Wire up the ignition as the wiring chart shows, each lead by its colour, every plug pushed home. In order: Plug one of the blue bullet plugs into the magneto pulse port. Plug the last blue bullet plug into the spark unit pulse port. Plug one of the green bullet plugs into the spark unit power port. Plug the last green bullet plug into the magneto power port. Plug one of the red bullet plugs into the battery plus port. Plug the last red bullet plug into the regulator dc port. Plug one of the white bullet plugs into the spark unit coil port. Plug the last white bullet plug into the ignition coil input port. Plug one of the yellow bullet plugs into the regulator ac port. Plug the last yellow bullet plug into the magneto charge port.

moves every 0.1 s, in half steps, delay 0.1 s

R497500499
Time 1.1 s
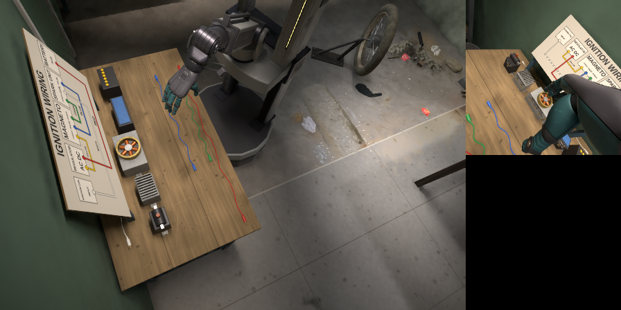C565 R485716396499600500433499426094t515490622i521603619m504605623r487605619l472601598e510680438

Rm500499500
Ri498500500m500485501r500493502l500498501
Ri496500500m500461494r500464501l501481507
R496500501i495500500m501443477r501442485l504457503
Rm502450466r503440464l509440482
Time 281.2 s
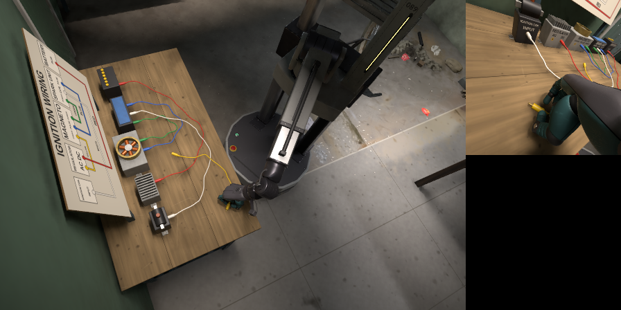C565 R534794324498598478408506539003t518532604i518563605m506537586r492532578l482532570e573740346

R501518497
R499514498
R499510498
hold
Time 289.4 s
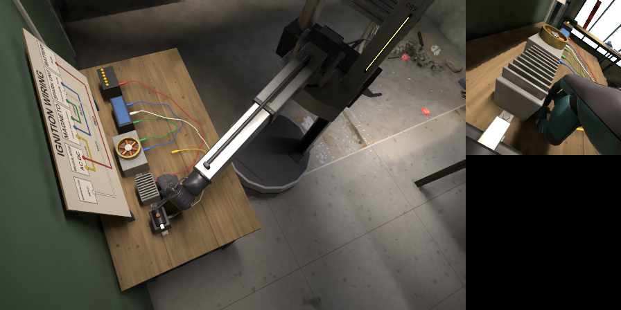C565 R466789336486599490459503591000t519538604i519557603m507532570r492529564l483531556e505737331

R501504497t501510493i501493496
Rt499500500i499500500r500500501
R501504497t500499500i500501500r500500499
Rt500499500r500500499
Rt500499500i500500499r500500499
Rt500498500i500501500
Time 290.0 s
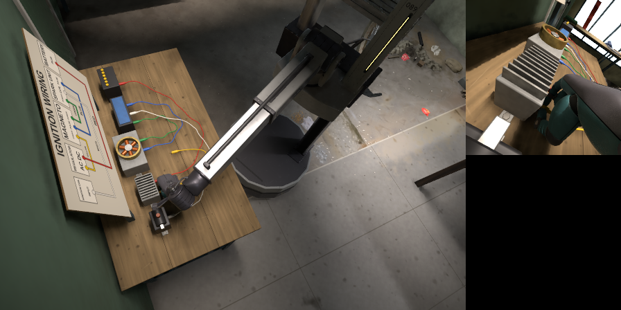C565 R466789336486599490460503591000t518537605i519559603m507532570r492529564l483531556e505737331

Rt500495501i499504501
Rt500494501
R499502498t500497499
R501494497t500500499m500501507r500500503l500499504
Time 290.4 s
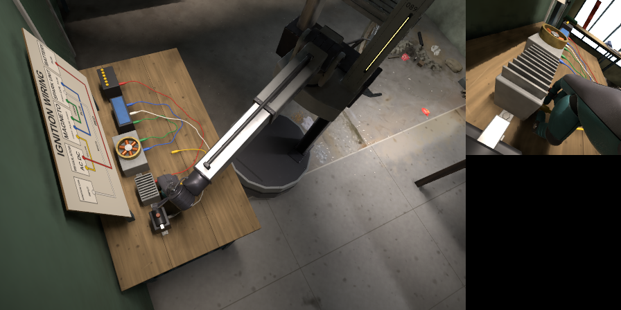C565 R466789336486599490460503591002t518531605i518562604m507532570r493529564l483531556e505737331

R505484502t499502499r499501509l500500508
R522478517m500502511l500500506
R535476536500504500500m500502507l500502509
R544476558498508501500m500502506r500501503
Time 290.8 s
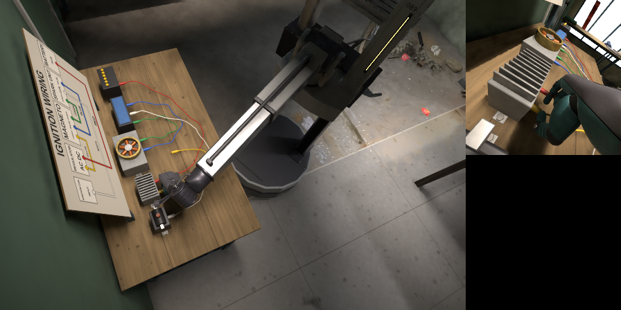C565 R469785338486599490460503591001t518532604i518563604m507534579r492529572l483530563e507734333

R541478579498510501500r500501503l500501503
R523486594498510501500m499501503r500501503l500501502
R502498600498512501500m499501503l500501502
R495514600498512501500l500501502
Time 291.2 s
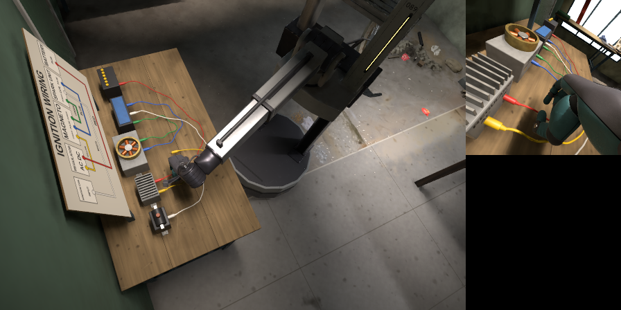C565 R475781353484598489465505594002t518533604i518563604m507535583r492530576l482532567e514729348

R498528595499512503500m500501503l500501502
R505542581499510503500l500500502
R510548567499508503500
R511542547501506502500
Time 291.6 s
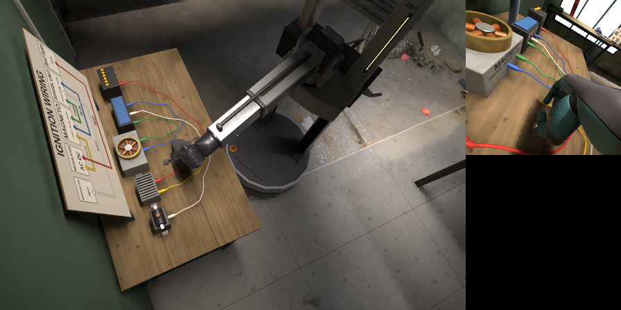C565 R475787375482598488473507596002t517533604i518563604m506536587r492531578l482532570e514732366

R508532533500504500500
R504520516500502500500
hold
hold
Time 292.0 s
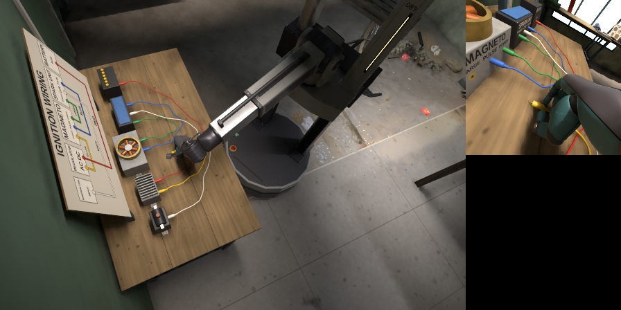C565 R477792381481597488476507597002t517533604i518563604m506536587r492531578l482532570e516738373

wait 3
R501502497
hold
R499502496
R499502496
hold
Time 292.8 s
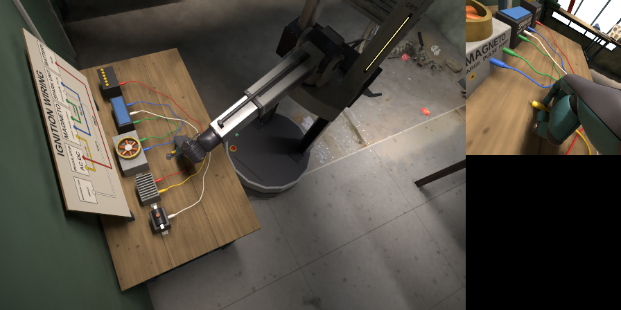C565 R476792381481597488476507597002t517533604i518563604m506536587r492531578l482532570e516738373

R500504500
R493514505500496500500
R486526509500492500500
R490528508
R496524501
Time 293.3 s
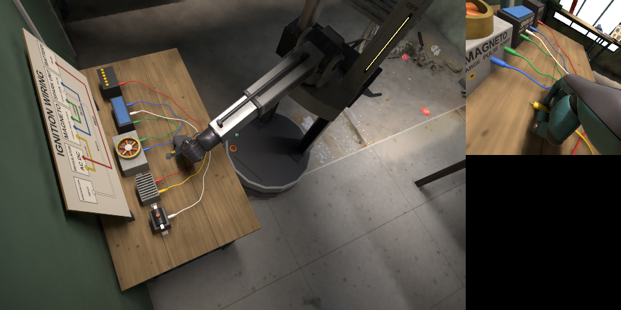C565 R475794382482598488473507596002t517533604i518563604m506536587r492531578l482532570e515739374

R499518498
R499514498
hold
hold
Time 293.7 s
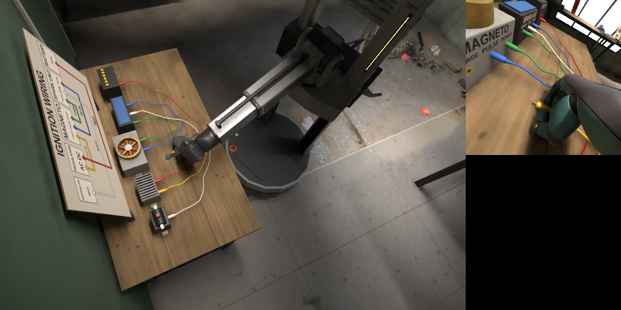C565 R475798383481597488472507596002t517533604i518563604m506536587r492531578l482532570e515742375

hold
Rt500503500i500497500
Rt500505500i501496500
Ri501496499
Ri501495499
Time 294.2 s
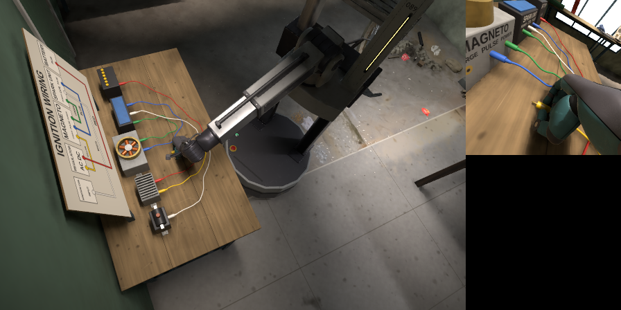C565 R475798383481597488472507596000t517535604i519561604m506536587r492531578l482532570e515742375

R501504497t501504497i501494497m500499498r500500498l500500499
R501506497t502511492i502488492m500498496r500499496l501499497
Rt502516488i503484488m500498496l502499496
R499506496t502515490i503485489m500498496r500499496l502500496
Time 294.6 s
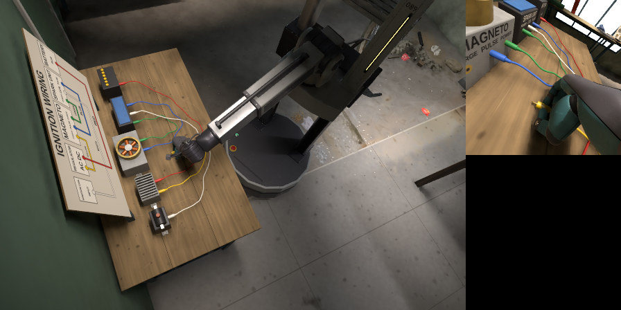C565 R475798383481597488472507596000t518537603i519558603m506535584r492530576l482531568e515743375

R499506496t502517490i504484490m500498496r500499496l502500496
R501506497m500498496r500499496l501499496
R501506497i503484489m500499496r500499496l501499496
Rt502517489m500499496r500499496l500499496
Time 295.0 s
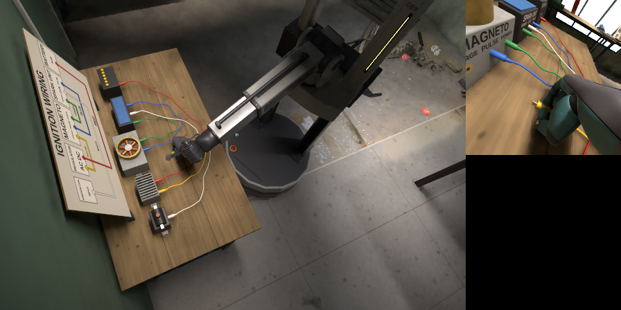C565 R475799383481597488472507596000t518537603i519557603m506533580r492529572l484531562e515743375

Rm500499496r500499496
Rm501499496r500499496l500500498
hold
Rm500500497r500500497l500501499
hold
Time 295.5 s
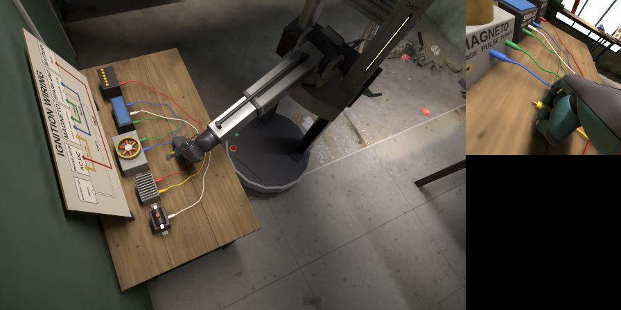C565 R475799383481597488472507596000t518538603i520557603m507532574r492528567l483530558e515743375

hold
R501494497m500501498r500501497l501500499
R499482496502498499500
R493464492502494499500
R484454487502490499500
